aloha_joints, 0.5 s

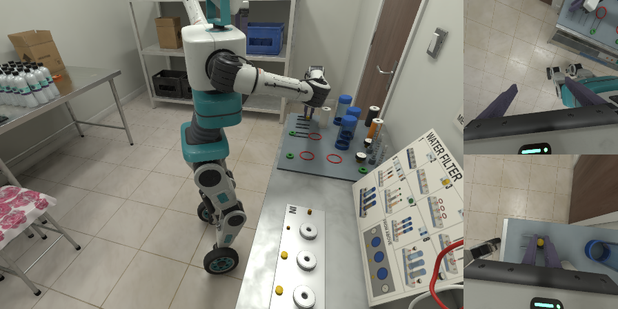R joints 73 7 -87 71 -107 69 6, 530 71 29, 15 26 -96, 86 -51 -1, 17. L joints 22 126 21 128 -35 99 -138, 223 298 377, 0 0 -100, 0 -100 0, 128. Torso joints 385. Base. Camera -80 -976 633, 15 79 -59, 98 -20 -3
[0.378, 2.204, 0.373, 2.225, -0.607, 1.725, -2.407, 1.00, 1.281, 0.116, -1.514, 1.244, -1.875, 1.202, 0.106, 0.13, 0.385, 0.000, 0.000, 0.000]

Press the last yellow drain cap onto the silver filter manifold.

[0.377, 2.204, 0.374, 2.225, -0.607, 1.725, -2.407, 1.00, 1.329, 0.300, -1.485, 1.512, -1.840, 1.272, 0.145, 0.00, 0.385, 0.000, 0.000, 0.000]
